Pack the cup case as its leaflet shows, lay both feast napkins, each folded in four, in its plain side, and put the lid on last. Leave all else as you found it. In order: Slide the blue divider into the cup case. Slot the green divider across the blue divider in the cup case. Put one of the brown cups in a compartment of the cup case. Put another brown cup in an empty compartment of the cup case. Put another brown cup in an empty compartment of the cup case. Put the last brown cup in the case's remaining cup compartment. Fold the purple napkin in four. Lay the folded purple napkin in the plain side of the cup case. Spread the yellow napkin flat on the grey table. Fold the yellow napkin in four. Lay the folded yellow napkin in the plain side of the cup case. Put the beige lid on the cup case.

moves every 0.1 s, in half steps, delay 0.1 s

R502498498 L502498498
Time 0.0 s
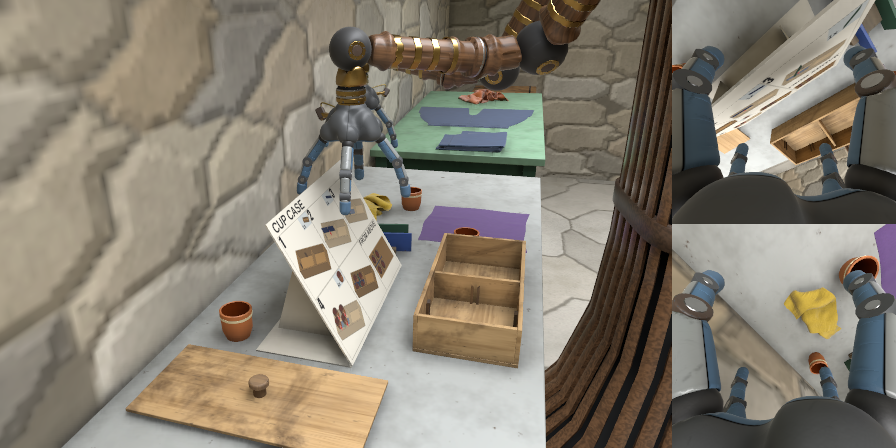C521 R510603685500600500485500401196t500390679i609500679m500609679r391500679e604544639 L503590532500600500515500599195t500610679i610500679m500390679r390500679e604524558

Rt500506500i494500500m500494500r506500500 L502488498
Rt500512500i489500500m500489500r511500500 L502472498
Rt500511500i489500500m500489500r511500500 L502448498
Rt500508500i489500500m500489500r511500500 L502426496
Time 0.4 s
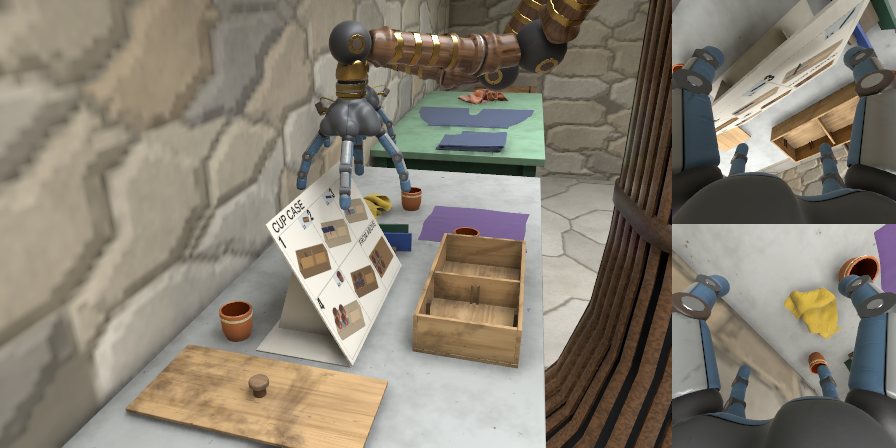C521 R510603685500600500485500401182t500400679i601500679m500601679r399500679e604544639 L503586532500600500515500599195t500610679i610500679m500390679r390500679e603523559

Rt500506500i489500500m500489500r511500500 L498418482e470456532
Rt500505500i489500500m500489500r511500500 L492424460e450426550
Rt500506500i489500500m500489500r511500500 L482446428e432436532
Rt500507500i489500500m500489500r511500500 L472472394e420476492
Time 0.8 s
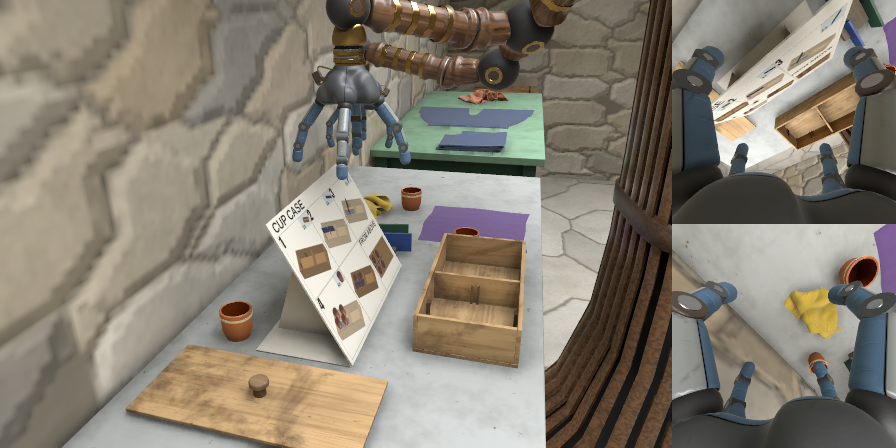C521 R510603685500600500485500401160t500408679i588500679m500588679r412500679e604544639 L501569527500600500515500599195t500610679i610500679m500390679r390500679e598514566

Rt500508500i489500500m500489500r511500500 L468490374e408480480
Rt500508500i489500500m500489500r511500500 L468494370e402478474
Rt500508500i489500500m500489500r511500500 L467494372e406492458
Rt500509500i489500500m500489500r511500500 L470496372e412508442
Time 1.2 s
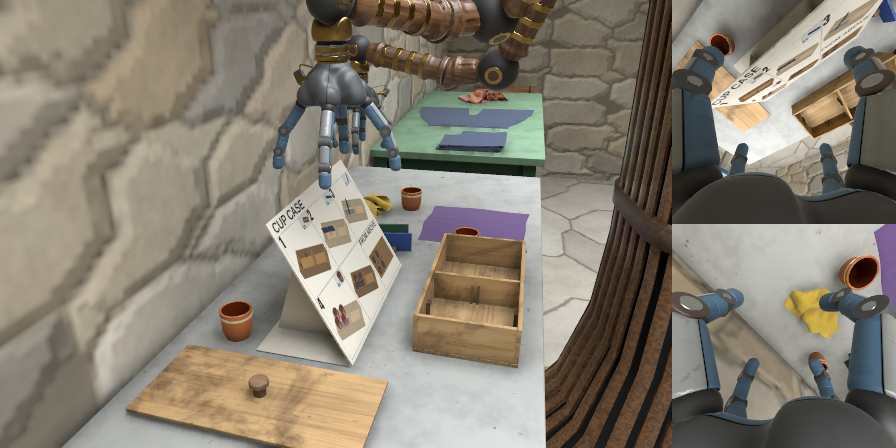C521 R510603685500600500485500401137t500418679i574500679m500574679r426500679e604544639 L494567500501600500515499599195t500610679i610500679m500390679r390500679e579508563

Rt500509500i488500500m500488500r512500500 L474502374e418512434
Rt500509500i488500500m500488500r512500500 L476508372e422512428
Rt500510500i488500500m500488500r512500500 L476514372e426512422
Rt500511500i487500500m500487500r513500500 L479522372e432512418
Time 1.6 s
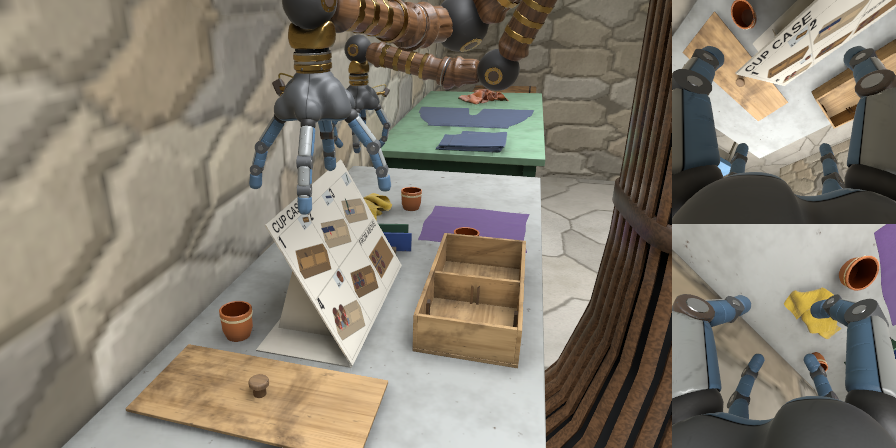C521 R510603685500600500485500401112t500429679i560500679m500560679r440500679e604544639 L487568473501600500515500599195t500610679i610500679m500390679r390500679e560510549

Rt500512500i487500500m500487500r513500500 L483528372e440512416
Rt500513500i487500500m500487500r513500500 L488534374e448512414
Rt500513500i487500500m500487500r513500500 L494542376e454514412
Rt500513499i487500499m500487499r513500499 L496546378e460514410
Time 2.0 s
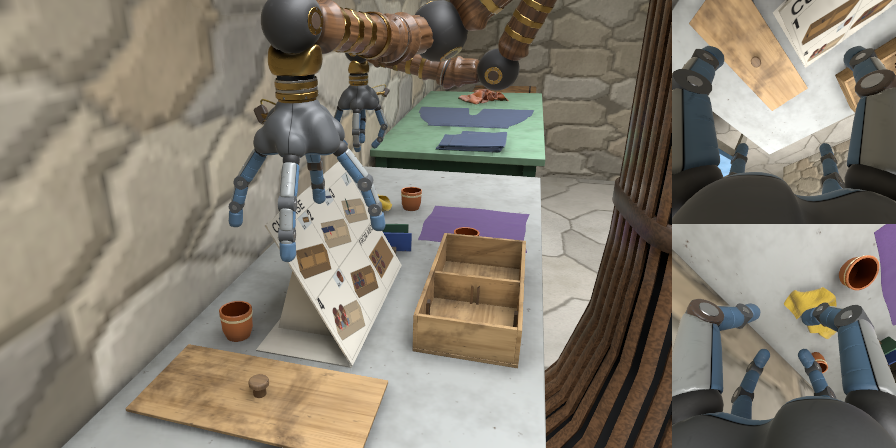C521 R510603685500600500485500401081t500445679i545500679m500545679r455500679e604544639 L484575445501600500515499599195t500610679i610500679m500390679r390500679e546512530

Rt500513499i486500499m500486499r514500499 L496550380e464512406
R502496498t500513500i488500500m500488500r512500500 L496552380e468510404
Rt500512500i495500500m500495500r505500500 L496550384e472506404
Rt500512500i495500500m500495500r505500500 L496546392e476502406
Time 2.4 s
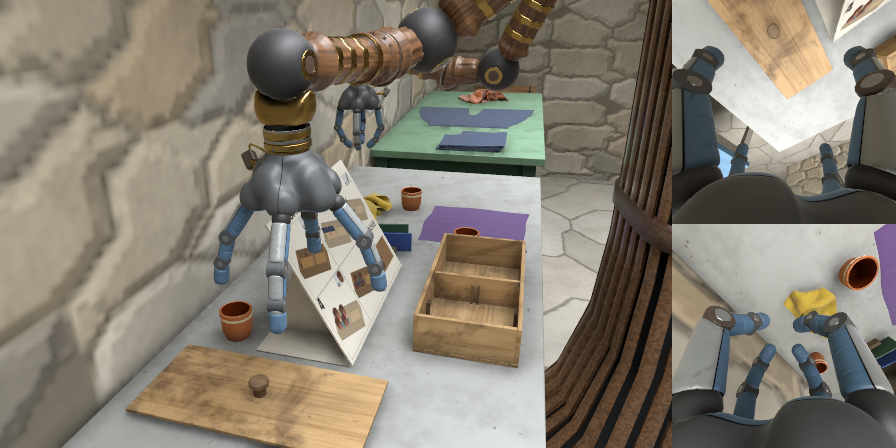C521 R510603685500600500485500401049t500461679i530500679m500530679r470500679e604544639 L482586419501600501515499599195t500610679i610500679m500390679r390500679e537514509

Rt500501499i497500499m500497499r503500499 L498536414
Rt500505497i486500495m500486495r514500495 L500524442
Rt500503500i499500500m500499500r501500500 L500512472
Rt500502501
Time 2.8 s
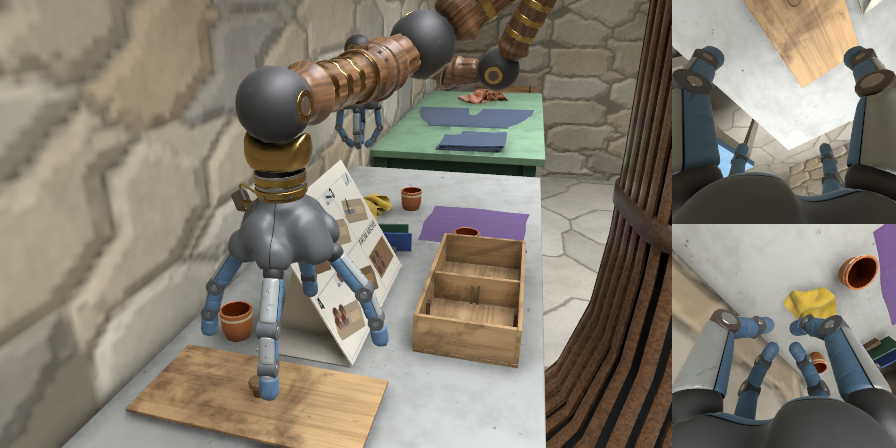C521 R510603684500600500485500401034t500469677i522500677m500522677r478500677e604544639 L482593402501600501515499599195t500610679i610500679m500390679r390500679e533515492

Rt500501501 L500498502
Ri499500499m500499499r501500499
Rt500509496i486500493m500486493r514500493 L502498500
R502498498t500502501i501500501m500501501r499500501
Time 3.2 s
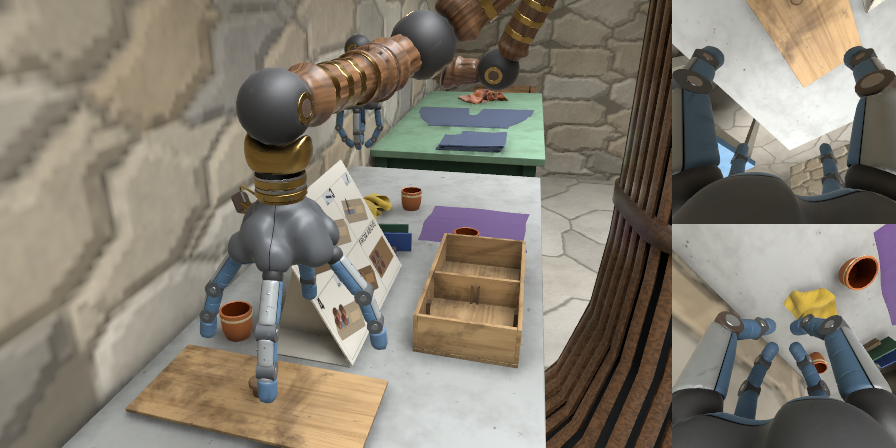C521 R510603685500600500485500401034t500471678i524500678m500524678r476500678e604544639 L481593402500600500515500599195t500610679i610500679m500390679r390500679e533515492

Rt500502499i498500499m500498499r502500499
R504496496t500506497i493500496m500493496r507500496 L504498498
Rt500499501i505500502m500505502r495500502
hold
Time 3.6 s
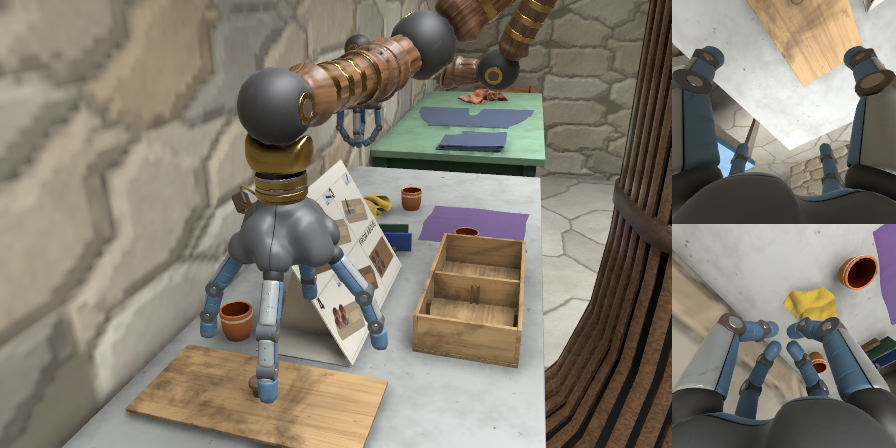C521 R510603684500600500485500401019t500478675i517500674m500517674r483500674e604544639 L482593402500600500515500599195t500610679i610500679m500390679r390500679e534515492

hold
hold
hold
Le514518488
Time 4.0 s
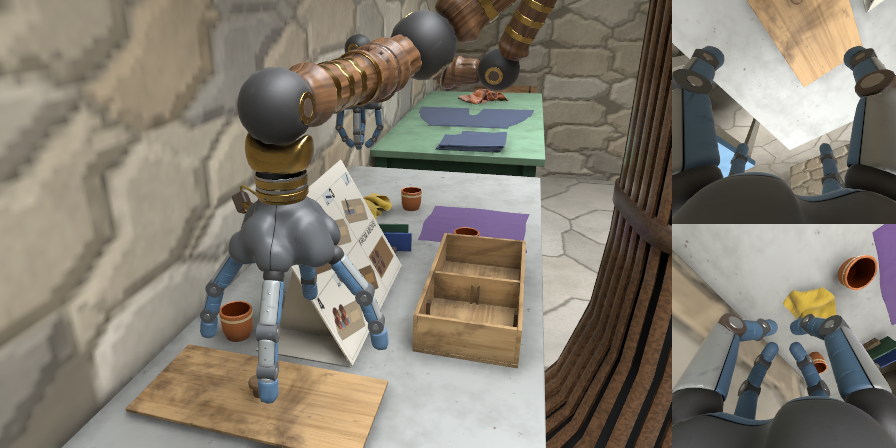C521 R510603684500600500485500401033t500473679i526500679m500526679r474500679e604544639 L482593402500600500515500599195t500610679i610500679m500390679r390500679e534515492

Le530538480
Le534544476
Le534540474
Le534536472
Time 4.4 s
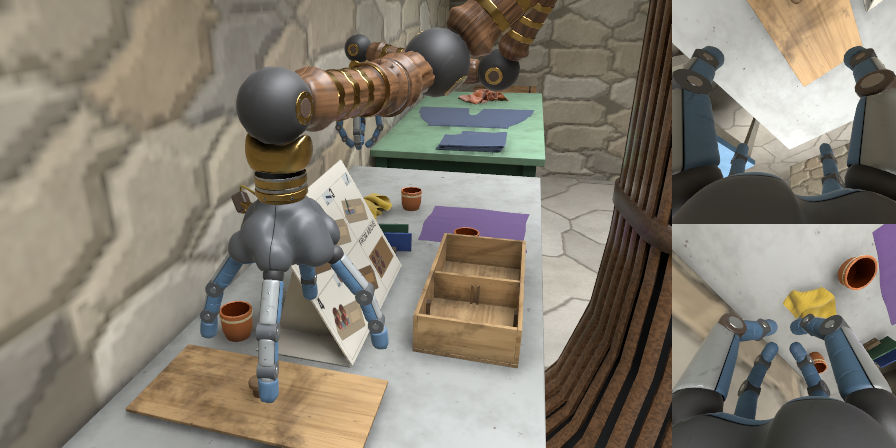C521 R510603684500600500485500401034t500473679i526500679m500526679r474500679e604544639 L482593402501600500515500599195t500610679i610500679m500390679r390500679e539522489

Le532532470
Le532530470
L502498498e530528468
Le528526468
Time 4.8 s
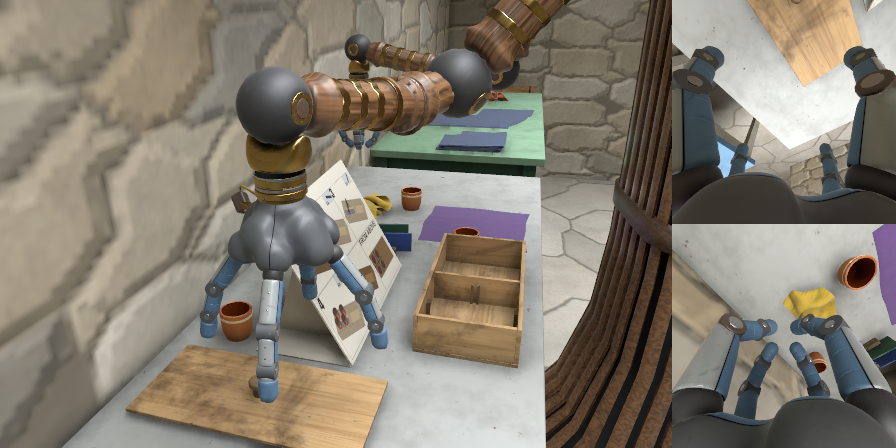C521 R510603684500600500485500401034t500473679i526500679m500526679r474500679e604544639 L482593402501600500515500599195t500610679i610500679m500390679r390500679e547529483

Le528522468
Le528520468
Le526518468
Le524516468
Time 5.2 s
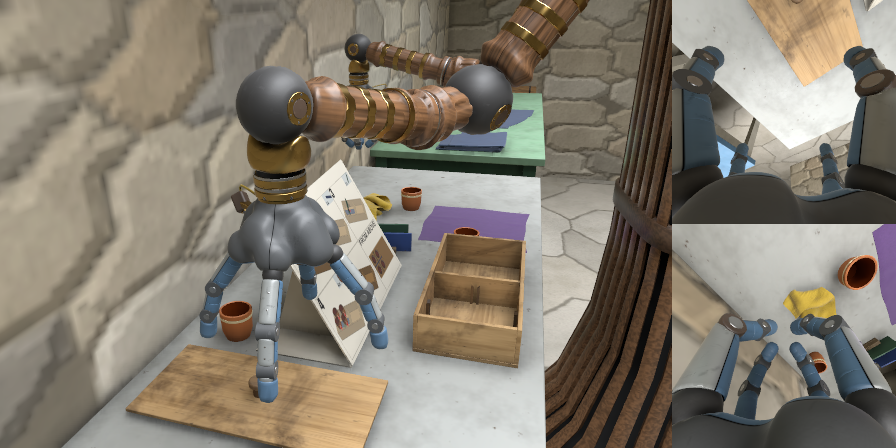C521 R510603684500600500485500401034t500473679i526500679m500526679r474500679e604544639 L482593402501600500515500599195t500610679i610500679m500390679r390500679e553535476

Le522512468
Le522510470
Le520510470
Le520508470
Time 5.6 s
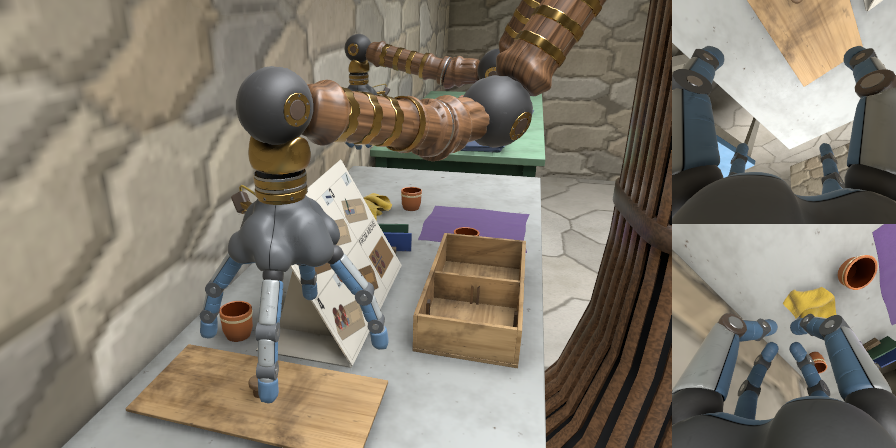C521 R510603684500600500485500401034t500473679i526500679m500526679r474500679e604544639 L482593401501600500515500599195t500610679i610500679m500390679r390500679e559539469

Le518508470
Le516504474
hold
hold
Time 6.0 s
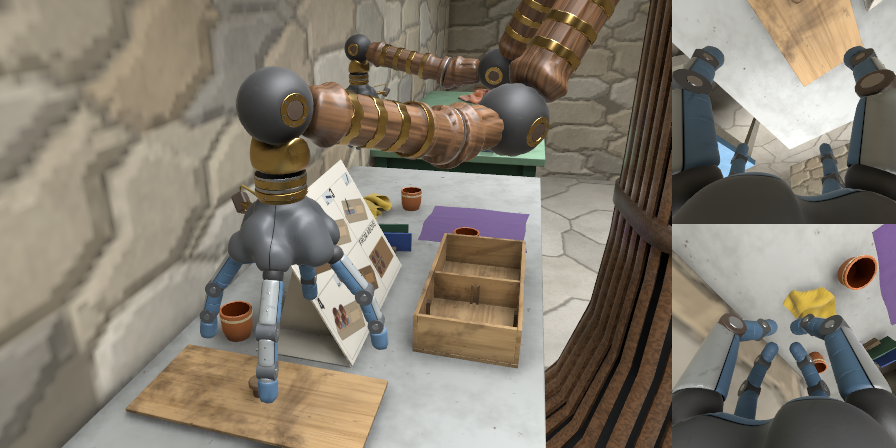C521 R510603684500600500485500401034t500473679i526500679m500526679r474500679e604544639 L482593401501600500515500599195t500610679i610500679m500390679r390500679e564541463

hold
Li502500499r498500499
Li512500495r488500495
Li521500490r479500490
Li525500486r475500486
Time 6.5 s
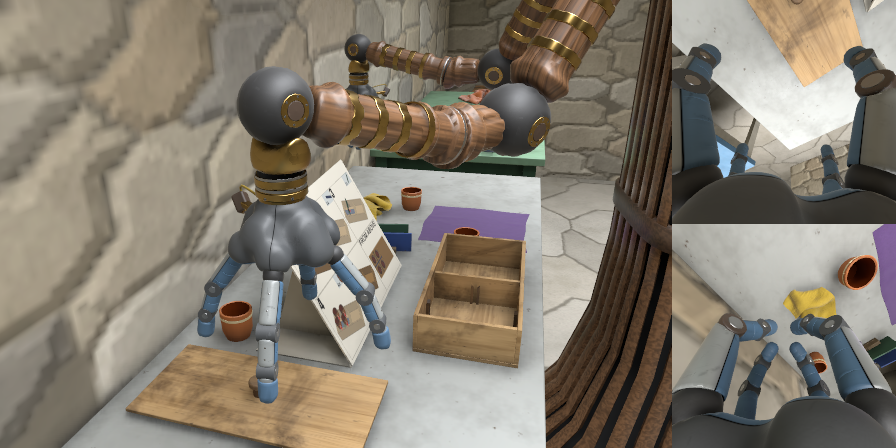C521 R510603684500600500485500401034t500473679i526500679m500526679r474500679e604544639 L482593401500600500515500599195t500610679i617500676m500390679r383500676e564541463

Li518500489r482500489
Li514500490r486500490
Li510500492r490500492
Li508500494r492500494
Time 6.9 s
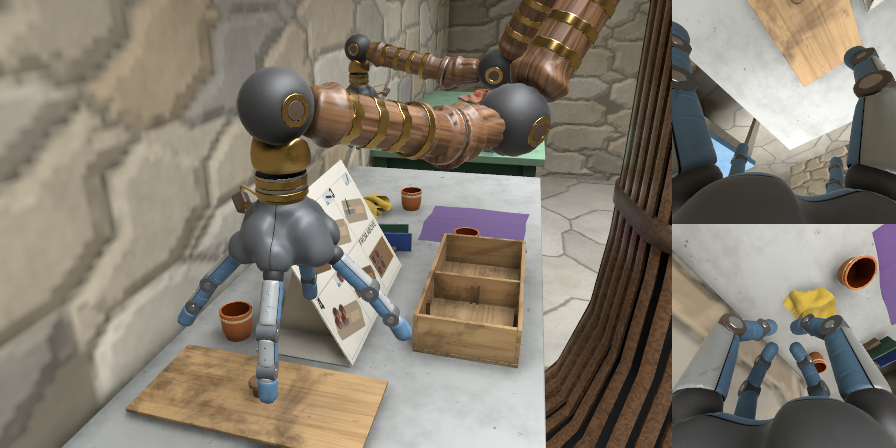C521 R510603684500600500485500401034t500473679i526500679m500526679r474500679e604544639 L482593401500600500515500599195t500610679i640500662m500390679r360500662e564541463

hold
L502500502500508500500t500495500m500506500
L498500506502520500500t500489500m500511500
L494500510502532502500t500488500m500512500
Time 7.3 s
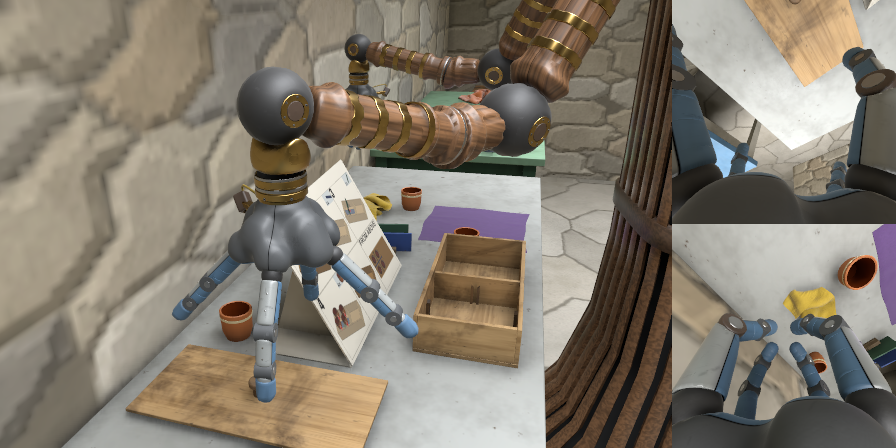C521 R510603684500600500485500401034t500473679i526500679m500526679r474500679e604544639 L482593402500600500519500598193t500606679i646500657m500394679r354500657e564541463

L490498514500544502500t500491500m500511500
L488500518500556500500t500494500m500511500
L486500518500564500500t500495500m500511500
L484500520500570500500t500495500m500511500
